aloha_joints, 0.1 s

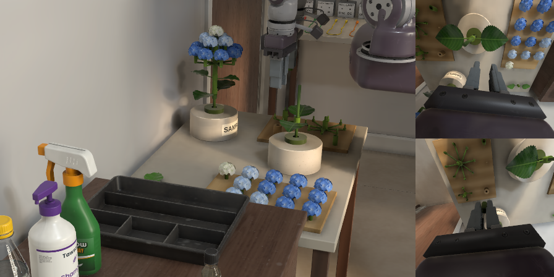R joints -3 17 30 121 0 12 3, 335 -174 949, -1 0 -100, -1 100 0, 13. L joints -28 6 48 104 2 22 17, 321 45 959, -1 -1 -100, 17 99 -1, 24. Torso joints 773. Base. Camera 1 1646 1446, 28 -89 -37, -95 -31 2
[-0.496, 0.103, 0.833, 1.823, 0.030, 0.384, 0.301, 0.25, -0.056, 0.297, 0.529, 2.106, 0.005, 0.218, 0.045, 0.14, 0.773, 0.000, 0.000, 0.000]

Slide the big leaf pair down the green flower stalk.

[-0.328, 0.228, 0.833, 1.709, 0.006, 0.366, -0.059, 0.25, -0.057, 0.298, 0.529, 2.106, 0.003, 0.220, 0.047, 0.00, 0.773, 0.000, 0.000, 0.000]
